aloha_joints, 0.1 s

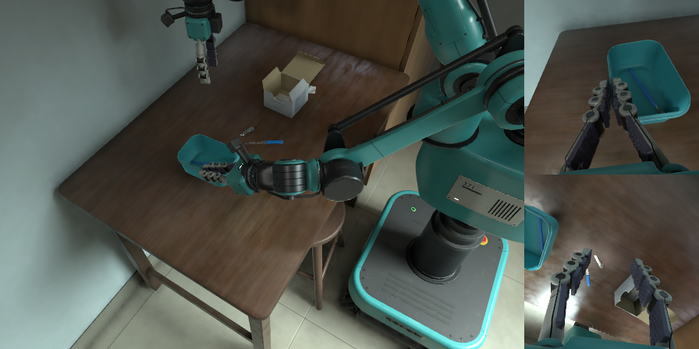R joints 73 36 113 0 90 -4, 215 -762 204, 1 0 -100, -93 -36 -1, 62. L joints -55 71 127 44 43 -48, 434 -619 96, 2 -87 -49, -99 -7 9, 5. Torso joints 109. Camera 840 -187 837, -50 -34 -80, -53 85 -3
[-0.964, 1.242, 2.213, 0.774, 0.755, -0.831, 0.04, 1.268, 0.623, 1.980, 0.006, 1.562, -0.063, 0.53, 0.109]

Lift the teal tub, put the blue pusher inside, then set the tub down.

[-0.946, 1.298, 2.245, 0.782, 0.770, -0.846, 0.00, 1.271, 0.623, 1.979, 0.002, 1.559, -0.067, 0.53, 0.109]
